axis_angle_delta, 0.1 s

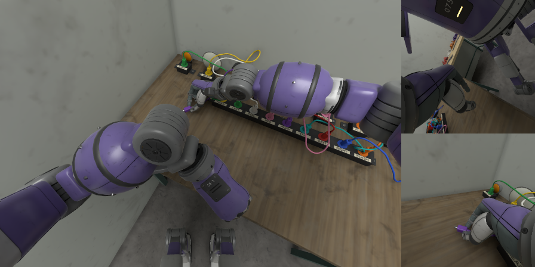R 513 34 14, -18 42 -89, 92 40 0, 2, tips 15 34 123, 16 58 124, 6 44 65, -10 41 58. L 205 -67 95, 17 -38 -91, 83 55 -8, 15, tips 15 -26 124, 15 -67 126, 6 -44 75, -10 -40 66. Base. Head 0 62. Camera 155 0 483, 47 0 -88, 0 -100 0

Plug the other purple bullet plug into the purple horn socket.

right position: 0.0 0.0 0.0; gripper: 0.0; thumb: 0.1 1.4 -0.4; index: 0.2 -1.4 -0.5; middle: 0.0 0.0 -0.2; ring: 0.0 0.1 -0.2
left gripper: 1.4; thumb: 0.0 0.0 0.0; index: 0.0 0.0 0.0; middle: 0.0 0.0 0.0; ring: 0.0 0.0 0.0
base: 0.0 0.0 0.0
